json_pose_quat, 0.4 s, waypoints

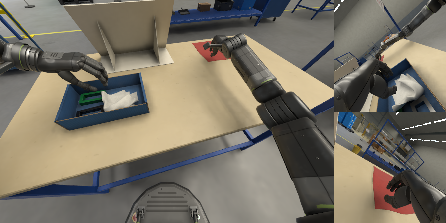R 874 -261 42, 50 -2 -87, 87 -4 50, 15, tips 15 32 124, 21 62 125, 4 62 126, -12 63 122, -27 65 109. L 505 236 116, 11 -39 -91, -24 88 -41, 31, tips 15 -24 125, 21 -70 125, 4 -70 125, -12 -70 121, -27 -72 109. Base. Head 0 39. Camera 214 1 375, 58 0 -82, 0 -100 0
{"right": {"position": [0.874, -0.261, 0.042], "rotation": [0.186, 0.700, 0.666, 0.179], "gripper": 0.015, "thumb": [0.015, 0.032, 0.124], "index": [0.021, 0.062, 0.125], "middle": [0.004, 0.062, 0.126], "ring": [-0.012, 0.063, 0.122], "little": [-0.027, 0.065, 0.109]}, "left": {"position": [0.505, 0.236, 0.116], "rotation": [0.027, -0.129, 0.969, -0.207], "gripper": 0.031, "thumb": [0.015, -0.024, 0.125], "index": [0.021, -0.070, 0.125], "middle": [0.004, -0.070, 0.125], "ring": [-0.012, -0.070, 0.121], "little": [-0.027, -0.072, 0.109]}, "base": [0.000, 0.000, 0.000], "head": [0.000, 0.682]}

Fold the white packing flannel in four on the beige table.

{"right": {"rotation": [0.186, 0.700, 0.666, 0.180], "gripper": 0.016}, "left": {"position": [0.520, 0.212, 0.116], "rotation": [0.026, -0.282, 0.943, -0.171], "index": [0.021, -0.069, 0.125], "middle": [0.004, -0.068, 0.125], "ring": [-0.012, -0.068, 0.121], "little": [-0.027, -0.070, 0.109]}}
